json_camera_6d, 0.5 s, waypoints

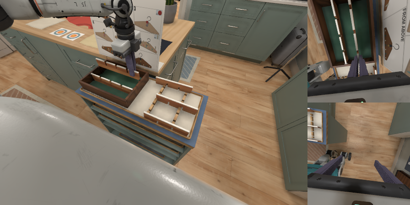R 448 92 106, 0 59 81, 90 35 -26, 128. L -100 -144 552, 0 59 81, 44 -72 53, 5. Base. Head 26 54. Camera 460, 0 -59 -81
{"right": {"position": [0.448, 0.092, 0.106], "rotation": [0.434, -0.728, 0.531, 0.901, 0.351, -0.255], "gripper": 0.128}, "left": {"position": [-0.100, -0.144, 0.552], "rotation": [-0.897, -0.355, 0.263, 0.442, -0.723, 0.530], "gripper": 0.005}, "base": [0.000, 0.000, 0.000], "head": [0.450, 0.941]}

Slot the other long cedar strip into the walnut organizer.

{"right": {"position": [0.448, 0.092, 0.106], "rotation": [0.435, -0.728, 0.531, 0.901, 0.351, -0.256], "gripper": 0.128}, "left": {"position": [-0.099, -0.138, 0.562], "rotation": [-0.894, -0.364, 0.262, 0.449, -0.722, 0.527], "gripper": 0.000}, "base": [0.000, 0.000, 0.000], "head": [0.447, 0.940]}
